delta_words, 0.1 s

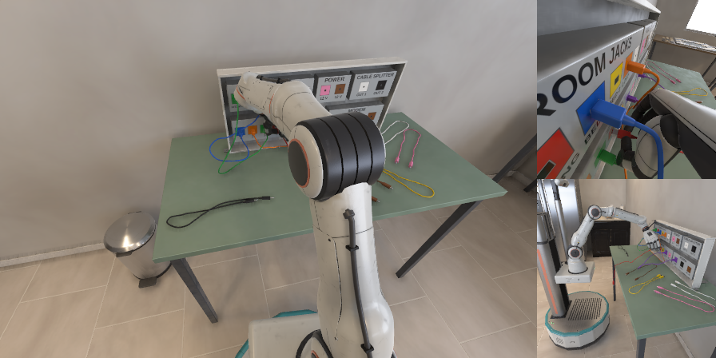R 40 492 764, -16 91 39, 97 7 24, 0, tips 23 51 154, 26 80 157, 9 64 89, -15 62 80, -32 60 72. Base. Camera 583, 0 70 72, 100 0 0

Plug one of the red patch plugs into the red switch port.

R right 2 down 1 tipaway 0t504524488i505475485m500501498r500501497l500501498 B500500500
